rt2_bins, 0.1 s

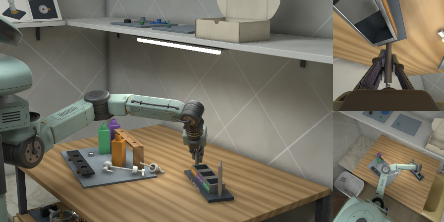R 871 -93 72, 42 39 -82, -70 72 -2, 13. Base. Camera -290 -1495 704, 57 78 -24, 81 -59 0

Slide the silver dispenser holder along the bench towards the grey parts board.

0 119 131 128 128 128 133 255 128 128 128
